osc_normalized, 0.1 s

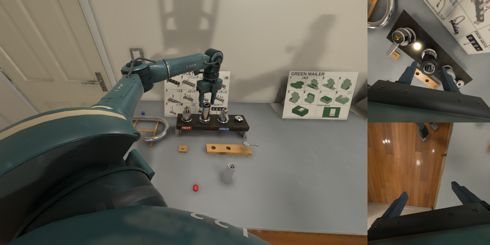R 418 -308 394, 0 1 -100, 42 91 1, 110. L 546 387 197, 0 0 -100, 96 -27 0, 58. Base. Head 47 40. Camera 87 62 534, 52 56 -64, 73 -68 0

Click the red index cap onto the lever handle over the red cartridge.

[0.000, 0.000, 0.000, 0.000, 0.000, 0.000, -1.00, -0.021, -0.013, 0.059, 0.010, 0.001, -0.101, -0.05, 0.000, 0.000, 0.000, 0.000, 0.000]
